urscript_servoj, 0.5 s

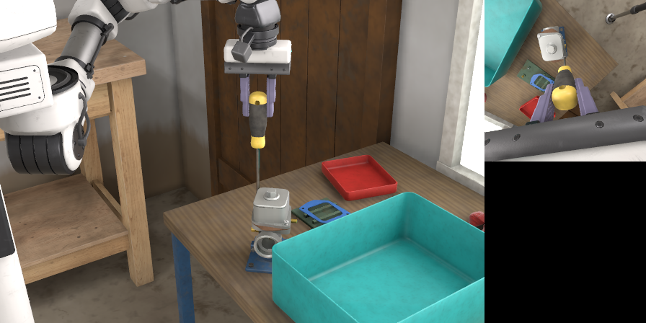R joints -55 112 67 119 59 99 57, 600 -71 288, -1 1 -100, -80 60 1, 31. Torso joints 614. Base. Camera 25 -997 758, 45 76 -47, 86 -52 -3
servoj([-0.9595, 1.9568, 1.1661, 2.0684, 1.0288, 1.7235, 0.9915])
rq_move(183)
set_torso([0.614])
set_base([0.000, 0.000, 0.0000])

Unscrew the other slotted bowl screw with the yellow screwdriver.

servoj([-0.9918, 1.9783, 1.1676, 2.0913, 1.0048, 1.6909, 0.0101])
rq_move(255)
set_base([0.000, 0.000, 0.0001])
